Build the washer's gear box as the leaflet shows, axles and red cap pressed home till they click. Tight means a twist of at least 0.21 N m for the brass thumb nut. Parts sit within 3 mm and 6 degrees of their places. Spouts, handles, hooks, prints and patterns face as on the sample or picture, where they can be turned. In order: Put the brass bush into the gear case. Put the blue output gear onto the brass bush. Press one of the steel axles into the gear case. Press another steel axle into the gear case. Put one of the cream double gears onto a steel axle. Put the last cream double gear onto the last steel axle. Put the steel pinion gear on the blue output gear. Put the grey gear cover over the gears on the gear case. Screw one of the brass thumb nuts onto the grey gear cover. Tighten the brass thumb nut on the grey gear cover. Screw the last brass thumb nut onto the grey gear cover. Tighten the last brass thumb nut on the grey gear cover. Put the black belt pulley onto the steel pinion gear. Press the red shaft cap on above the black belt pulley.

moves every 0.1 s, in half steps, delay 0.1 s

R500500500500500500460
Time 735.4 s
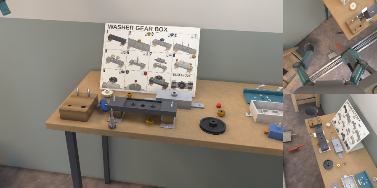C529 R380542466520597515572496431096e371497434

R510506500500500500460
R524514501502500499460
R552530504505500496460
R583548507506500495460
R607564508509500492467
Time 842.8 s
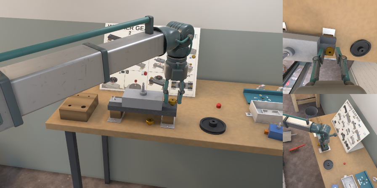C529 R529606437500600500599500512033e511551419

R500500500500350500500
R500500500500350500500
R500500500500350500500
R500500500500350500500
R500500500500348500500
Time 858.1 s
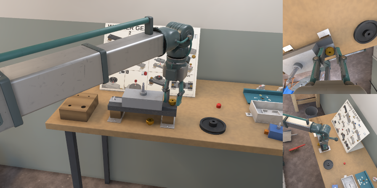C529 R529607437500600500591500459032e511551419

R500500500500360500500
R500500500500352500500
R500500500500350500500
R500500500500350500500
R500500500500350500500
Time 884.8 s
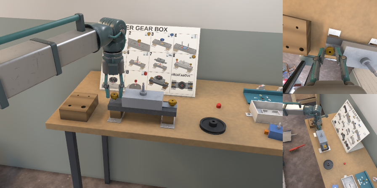C529 R477606444500600500598500520032e464551423

R500500500500354500500
R500500500500354500500
R500500500500354500500
R500500500500352500500
R500500500500352500500
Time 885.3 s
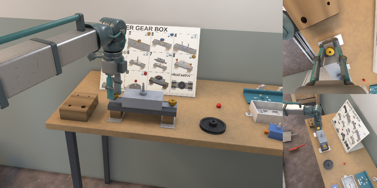C529 R477606444500600500537500593032e464551423

R500500500500352500500
R500500500500354500500
R500500500500354500500
R500500500500352500500
R500500500500352500500
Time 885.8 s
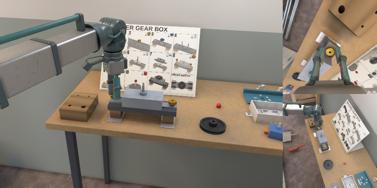C529 R477606444500600500441500581032e464551423

R500500500500352500500
R500500500500354500500
R500500500500354500500
R500500500500354500500
R500500500500352500500
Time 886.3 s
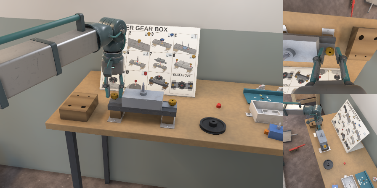C529 R477606444500600500400500493032e464551423

R500500500500352500500
R500500500500352500500
R500500500500352500500
R500500500500354500500
R500500500500354500500
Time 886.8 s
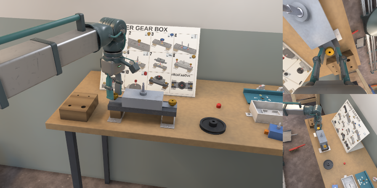C529 R477606444500600500453500412032e464551423

R500500500500354500500
R500500500500352500500
R500500500500360500500
R500500500500398500500
R500500500500440500500
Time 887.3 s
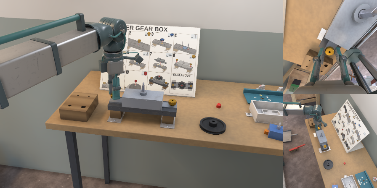C529 R477606444500600500549500413032e464551423

hold
R500500500500492500468
hold
hold
R500500500500500500500
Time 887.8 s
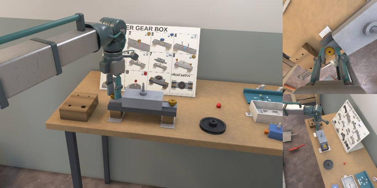C529 R477606444500600500570500428027e464551423

hold
hold
hold
hold
R500500500500546500500
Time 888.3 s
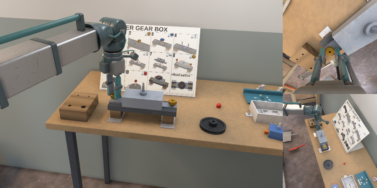C529 R477606444500600500570500428026e464551423

R500502500500592500500
R500502500500628500500
R502502499500642500500
R502502499500648500500
R502502499500650500500
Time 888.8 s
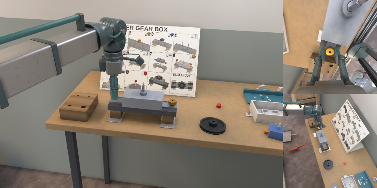C529 R477606445500600500510500400026e464551423

R502502499500652500500
R502502499500652500500
R502502499500652500500
R502502499500650500500
R502502499500650500500
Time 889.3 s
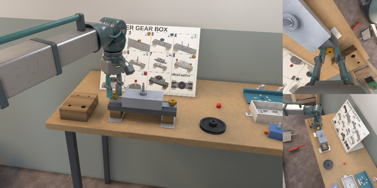C529 R477606445500600500419500441026e464551423

R502502499500650500500
R500502497500652500500
R500502497500652500500
R500502497500652500500
R500502497498650501500
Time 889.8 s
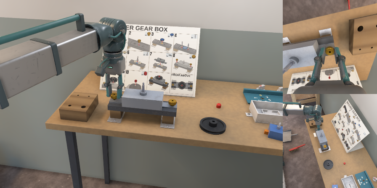C529 R477606445500600501408500539026e464551423

R499502498498650501500
R499502498498650501500
R499502498500652500500
R499502498500652500500
R499502498500652500500
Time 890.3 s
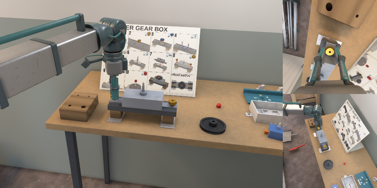C529 R477606445500600500487500599026e464551423

R499502498500650500500
R500502500500650500500
R500502500501650502500
R500502500501652502500
R500502500500652500500
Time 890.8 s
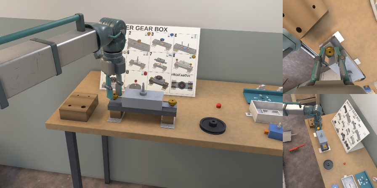C529 R477606444500600500578500562026e464551423

R500502500500652500500
R500502500500644500500
R500500500500604500500
R500500500500560500500
hold
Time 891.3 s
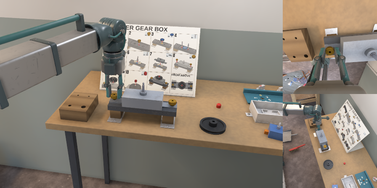C529 R477606444500600500597500476026e464551423

hold
hold
hold
R500500500500500500510
R500500500500500500506
hold
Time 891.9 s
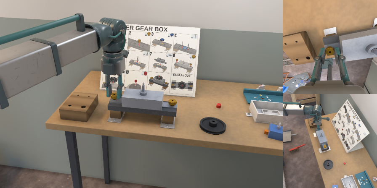C529 R477606444500600500595500469026e464551423

hold
R500500500500492500500
R500500500500454500500
R500500500500410500500
R500500500500376500500
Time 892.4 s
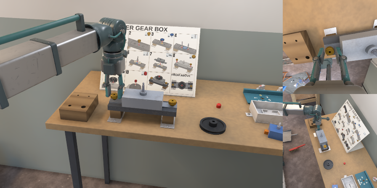C529 R477606444500600500597500476033e464551423

R500500500500360500500
R500500500500354500500
R500500500500350500500
R500500500500350500500
R500500500500350500500
